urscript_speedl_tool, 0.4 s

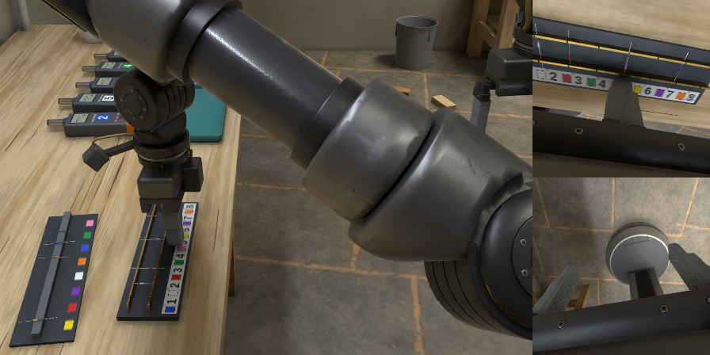R 339 393 759, 0 100 0, 99 0 12, 110. L -125 511 703, 4 100 0, 6 0 100, 0. Camera 1397, 0 51 86, 100 0 0

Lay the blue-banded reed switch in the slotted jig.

speedl(in_tool([0.000, 0.000, 0.000, 0.00, 0.00, 0.00]), a=5) # right
rq_move(0) # right
speedl(in_tool([0.000, 0.000, 0.000, 0.00, 0.00, 0.00]), a=5) # left
rq_move(223) # left
